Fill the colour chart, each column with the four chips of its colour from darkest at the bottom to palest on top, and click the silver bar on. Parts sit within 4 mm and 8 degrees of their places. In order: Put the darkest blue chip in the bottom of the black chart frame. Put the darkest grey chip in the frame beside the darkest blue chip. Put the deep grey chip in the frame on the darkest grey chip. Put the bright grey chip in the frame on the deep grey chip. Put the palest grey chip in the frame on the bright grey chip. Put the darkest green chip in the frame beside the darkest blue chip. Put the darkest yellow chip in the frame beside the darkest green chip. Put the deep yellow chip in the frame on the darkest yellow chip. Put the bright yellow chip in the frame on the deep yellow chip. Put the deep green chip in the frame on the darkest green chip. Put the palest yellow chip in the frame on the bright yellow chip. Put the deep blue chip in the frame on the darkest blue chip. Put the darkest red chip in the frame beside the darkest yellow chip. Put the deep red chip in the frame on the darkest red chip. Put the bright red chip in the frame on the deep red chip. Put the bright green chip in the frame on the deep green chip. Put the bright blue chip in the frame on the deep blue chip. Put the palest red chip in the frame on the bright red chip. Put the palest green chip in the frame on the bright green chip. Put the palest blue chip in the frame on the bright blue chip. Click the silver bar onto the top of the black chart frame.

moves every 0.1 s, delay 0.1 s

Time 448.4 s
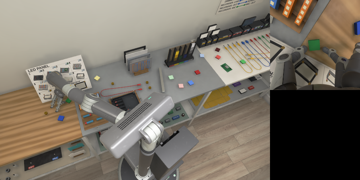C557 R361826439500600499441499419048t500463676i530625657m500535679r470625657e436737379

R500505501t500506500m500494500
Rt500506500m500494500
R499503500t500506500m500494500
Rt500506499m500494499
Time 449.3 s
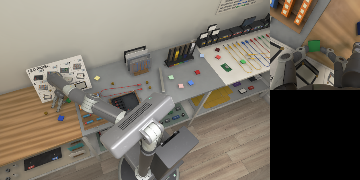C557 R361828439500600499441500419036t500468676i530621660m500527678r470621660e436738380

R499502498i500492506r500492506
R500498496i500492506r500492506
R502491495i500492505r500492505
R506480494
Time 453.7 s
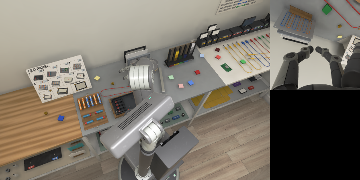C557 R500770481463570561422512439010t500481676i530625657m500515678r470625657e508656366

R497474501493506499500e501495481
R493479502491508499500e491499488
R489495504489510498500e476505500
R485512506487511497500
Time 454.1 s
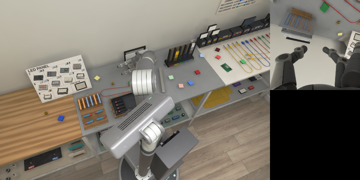C557 R499760481468576556417507445054t500461676i530625657m500538678r470625657e509655359

R485527506487511497500
R489535505487511498500
R492538504488512498500
R492538503488511498500
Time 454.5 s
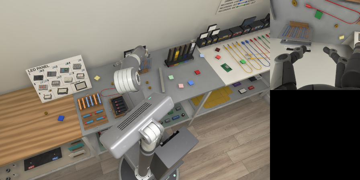C557 R493770483480587544409500459056t500459676i530625657m500539678r470625657e490662367

R492539503487511498500
R494539503487511498500
R496539503488511498500
R496538502488511498500
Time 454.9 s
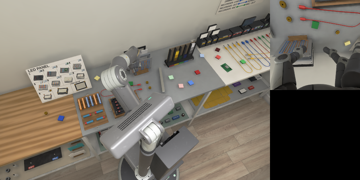C557 R490788484490595529403497476056t500459676i530625657m500539678r470625657e475675379

R496538502488511498500
R497538502488510498500
R498534502489509499500
R499528501491508499500
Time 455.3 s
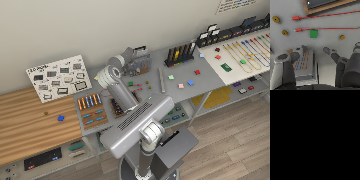C557 R489805484497599512400498493056t500459676i530625657m500539678r470625657e468690392

R500522501494506499500
R500516501496504500500
R499510500497502500500
R500505500499501500500
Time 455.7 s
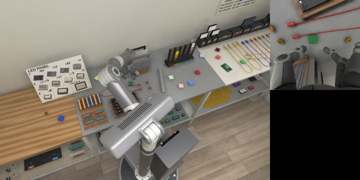C557 R489815484499600501400499503056t500459676i530625657m500539678r470625657e467699400

hold
hold
hold
R500500500
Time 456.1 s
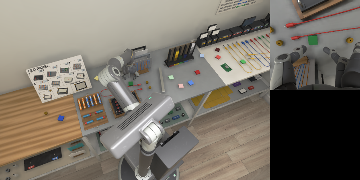C557 R489817484499600500400499504056t500459676i530625657m500539678r470625657e467700401

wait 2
R503505498500502500500
R505512496500503500500
R504518496500503500500
R503521498500503500500t500504500m500496500
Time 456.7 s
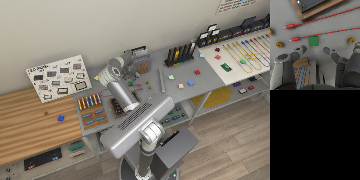C557 R490819484499600500400499506056t500459676i530625657m500539678r470625657e466701401

R502519499t500505500m500495500
R501514500m500495500
R500509499t500505500m500495500
R500505500t500505500m500495500
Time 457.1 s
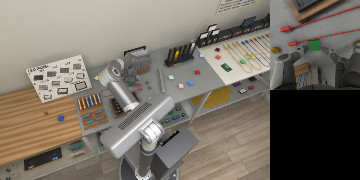C557 R490827483499600500400499509049t500463676i530625657m500534678r470625657e466705404

R500503500t500505500m500495500
R499503500t500505500m500495500
Rt500505500m500495500
Rm500495500
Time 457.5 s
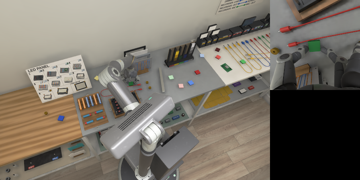C557 R491828483500600500400500509040t500466676i530625657m500529678r470625657e465705404

Rt500502500m500499500
Rt500503499i500498501m500496498r500498501
Rt500505499i500494505m500493498r500493506
Ri500493506r500493506
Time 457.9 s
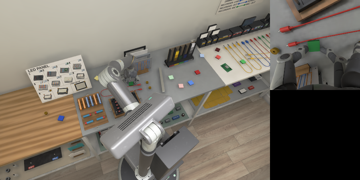C557 R491828483500600500400500509037t500466676i530623658m500526678r470623658e465705404

Rt500506499i500492506r500492506
Ri500492506r500492506
R499499500i500492506r500492506
R499493500i500492505r500492505
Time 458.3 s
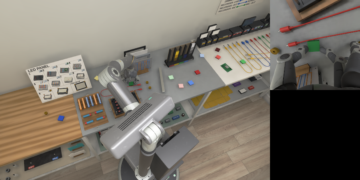C557 R491828483500600500400500509036t500466676i530614665m500526678r470614665e465706404

R503483500503499501500i500492505m500494498r500492505
R507474501506499501500i500493504m500493498r500492505
R512467502509498502500i500493504r500493504
R518462503512497502500
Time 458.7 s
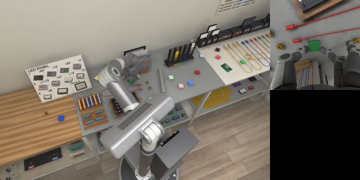C557 R492819483498600506400498508036t500467676i530605671m500526678r470604672e466700400

R527459504514497502500
R532460506514497502500
R537463508515497502500
R540466508515497501500
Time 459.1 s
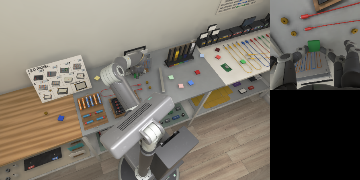C557 R505802486494596527400493502036t500467676i530601673m500526678r470601673e473685392

R541468508515497501500
R543470509516497502500
R544473510516497502500
R546474510515497502500
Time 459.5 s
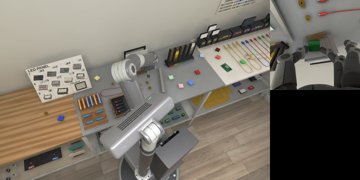C557 R523788491489587549401490495036t500467676i530601673m500526678r470601673e488672387

R545476511515496502500
R546478512516496501500
R547479513516497501500
R548481513516497502500
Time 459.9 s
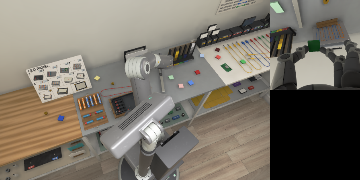C557 R543777497484573567401490487036t500467676i530601673m500526678r470601673e504667388

R548483514516496502500
R549484515516496502500
R549486515516497502500e534517526
R549489516517497502500e537521528
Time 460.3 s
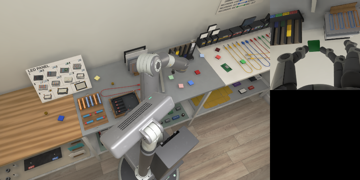C557 R565769504478555581402491480036t500467676i530601673m500526678r470601673e518670396

R548491518517496502500
R549493520516496503500
R548495522516497503500
R546498525516497502500
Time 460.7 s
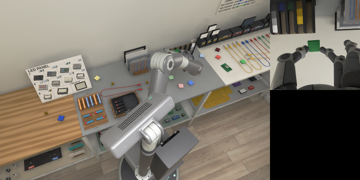C557 R586764512472533590404493473036t500467676i530601673m500526678r470601673e536680408

R543503529516496502500
R540508533516496503500
R531513535515497502500
R519516535514498502500
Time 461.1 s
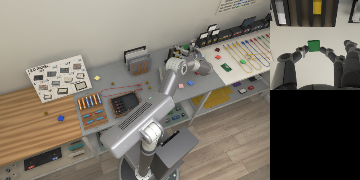C557 R605765526466511594406497466036t500467676i530601673m500526678r470601673e558698416

R507516530511499502500
R500514523508499502500
R496510516
R495507510502500501500
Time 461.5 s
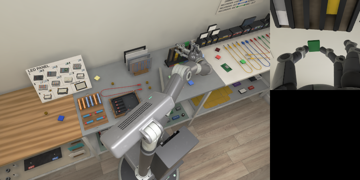C557 R609771538464496593407500464036t500467676i530601673m500526678r470601673e570718420

R496504505
R498502501500500500500
hold
hold
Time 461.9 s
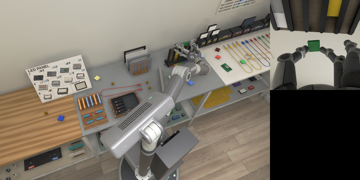C557 R608772539464495593407500464036t500467676i530601673m500526678r470601673e570722421

hold
hold
hold
R498504505
R497509510501500500500
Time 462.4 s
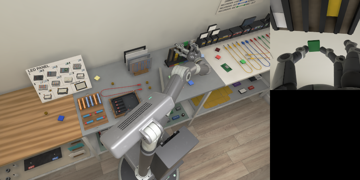C557 R608772540464495593407500464036t500467676i530601673m500526678r470601673e570722421

R497512511
R498511509501500500500
R498508505
R499506502
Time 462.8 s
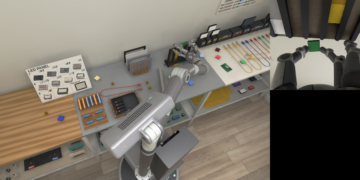C557 R606777544463494593407501463036t500467676i530601673m500526678r470601673e571728423

R498503500
R498501499499500502500
R500500500497500508500
R502501502495499512500
